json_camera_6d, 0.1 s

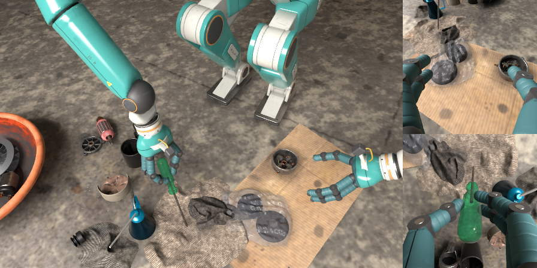R -87 102 788, 20 77 61, -75 51 -41, 16, tips 0 -17 146, 12 14 146, -12 18 147. L 296 107 785, -79 20 58, 32 -67 67, 110, tips 0 65 146, 12 -63 147, -12 -63 147. Camera 846, -4 -63 -78
{"right": {"position": [-0.087, 0.102, 0.788], "rotation": [0.626, 0.378, -0.682, -0.754, 0.514, -0.409], "gripper": 0.016, "thumb": [0.000, -0.017, 0.146], "index": [0.012, 0.014, 0.146], "middle": [-0.012, 0.018, 0.147]}, "left": {"position": [0.296, 0.107, 0.785], "rotation": [-0.520, -0.718, -0.462, 0.320, -0.666, 0.674], "gripper": 0.110, "thumb": [0.000, 0.065, 0.146], "index": [0.012, -0.063, 0.147], "middle": [-0.012, -0.063, 0.147]}}

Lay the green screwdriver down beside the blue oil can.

{"right": {"position": [-0.103, 0.098, 0.813], "rotation": [0.622, 0.366, -0.692, -0.755, 0.514, -0.408], "gripper": 0.001, "thumb": [0.000, -0.011, 0.144], "index": [0.012, 0.013, 0.146], "middle": [-0.012, 0.011, 0.144]}, "left": {"position": [0.296, 0.107, 0.785], "rotation": [-0.521, -0.718, -0.462, 0.320, -0.665, 0.674], "gripper": 0.110, "thumb": [0.000, 0.065, 0.146], "index": [0.012, -0.063, 0.147], "middle": [-0.012, -0.063, 0.147]}}
